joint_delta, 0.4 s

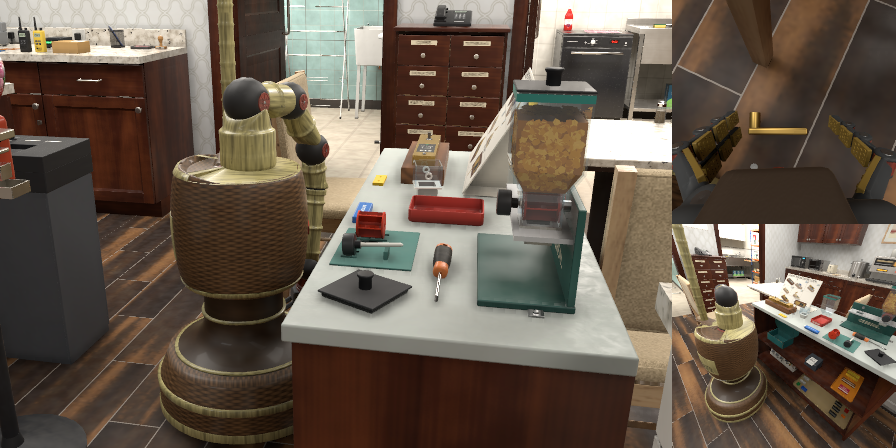R joints -57 98 33 60 -32 -34 -14, 182 390 68, -9 41 -91, 98 20 0, 132. Torso joints 11. Base. Camera 129 -1906 1241, 8 94 -33, 100 -8 0

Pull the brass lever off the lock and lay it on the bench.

R497514498489506499502500 B500500500
